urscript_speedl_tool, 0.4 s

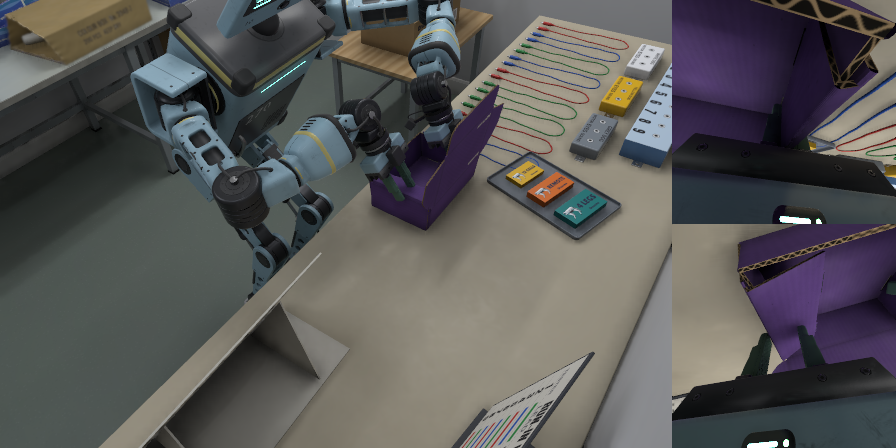R 100 830 901, 46 87 -21, 58 -11 81, 38. L 255 885 1055, 38 88 -29, 61 0 79, 9. Base. Camera 913, -5 72 69, 100 7 0

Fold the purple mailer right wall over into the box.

speedl(in_tool([0.001, 0.000, 0.001, 0.00, 0.00, 0.00]), a=5) # right
rq_move(167) # right
speedl(in_tool([0.000, 0.000, 0.000, 0.00, 0.00, 0.00]), a=5) # left
rq_move(241) # left
set_base([0.000, 0.000, 0.000])
